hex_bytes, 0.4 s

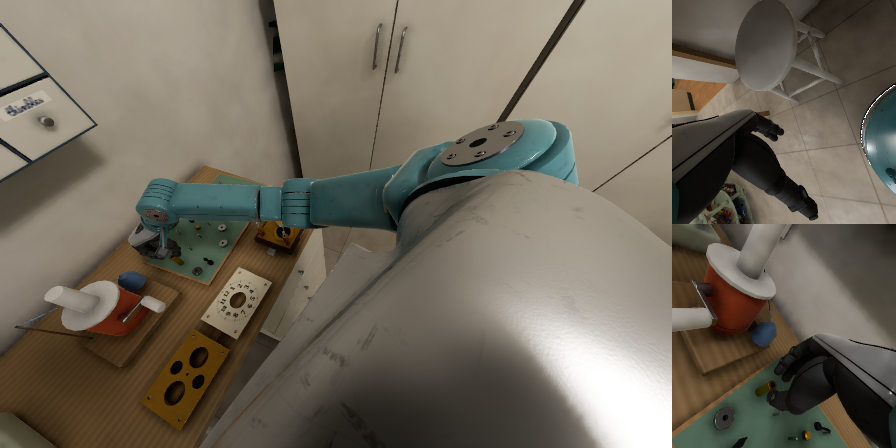R -439 531 265, 0 100 1, -100 0 0, 23, tips 15 27 124, 24 66 125, 6 66 125. L -203 751 -303, 58 77 -27, 81 -51 28, 96, tips 15 12 123, 21 -106 124, 4 -106 125. Base. Camera 1362, 0 83 56, 100 0 0

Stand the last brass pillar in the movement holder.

7F67FD8C5800800800C05800800800800800800800800800800800800800800800000800800800800800800800800800800800800
